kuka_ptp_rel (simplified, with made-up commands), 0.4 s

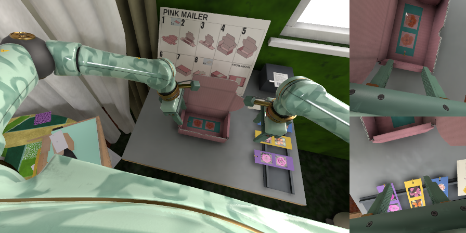R joints 54 48 -67 114 96 -111 6, 403 -219 882, 4 -1 -100, 100 1 4, 66. L joints 78 33 -100 104 95 -65 -1, 412 58 868, 0 -34 -94, -100 0 0, 59. Torso joints 355. Base. Camera 113 15 1376, 48 11 -87, 23 -97 0

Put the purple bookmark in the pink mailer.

R: PTP_REL {A1 -9.76, A2 14.79, A3 2.40, A4 7.05, A5 -5.69, A6 11.39, A7 -10.13}
L: PTP_REL {A1 -0.02, A2 -0.01, A3 0.02, A4 -0.10, A5 0.07, A6 0.02, A7 -0.12}
L: GRIP(59.7)
